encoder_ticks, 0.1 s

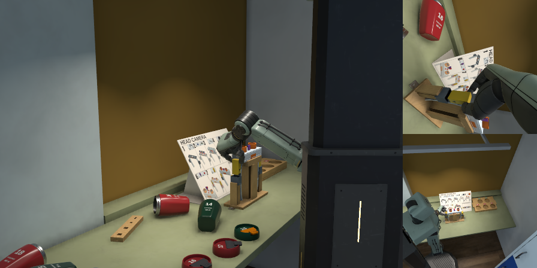R joints -64 -9 127 -39 -77 -15, 399 292 979, 60 -35 -72, 52 85 2, 13, tips 20 33 148, 21 76 150, 9 54 76, -14 51 68. Torso joints 720. Base. Camera -1144 350 1327, 99 5 -16, 5 -100 -1
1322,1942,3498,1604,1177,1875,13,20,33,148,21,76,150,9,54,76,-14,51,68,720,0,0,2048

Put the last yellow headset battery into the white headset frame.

1331,1941,3500,1620,1181,1867,0,22,53,143,24,57,144,9,53,76,-14,51,68,720,0,0,2048
